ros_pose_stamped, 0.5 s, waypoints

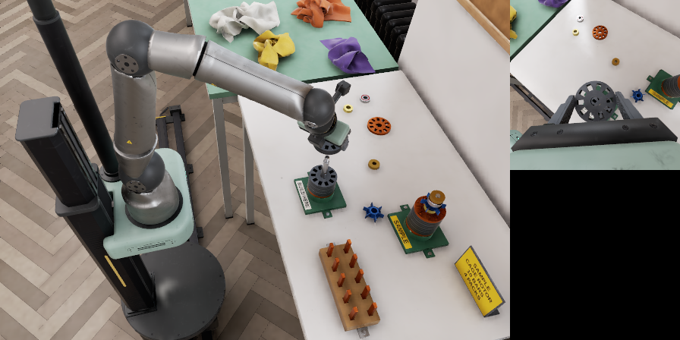R 513 -70 214, 37 34 -86, 67 -75 0, 75. Base. Camera 176 -701 976, 14 60 -79, 97 -23 0
pose: {position: {x: 0.5130, y: -0.0698, z: 0.2137}, orientation: {x: -0.902, y: -0.344, z: -0.243, w: 0.094}}
gripper: {position: 0.0751}
base: {forward: 0.0000, left: 0.0000, turn_left: 0.000}

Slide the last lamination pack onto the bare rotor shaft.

pose: {position: {x: 0.5080, y: -0.0896, z: 0.1965}, orientation: {x: -0.923, y: -0.287, z: -0.247, w: 0.075}}
gripper: {position: 0.0651}
base: {forward: 0.0000, left: 0.0001, turn_left: 0.000}
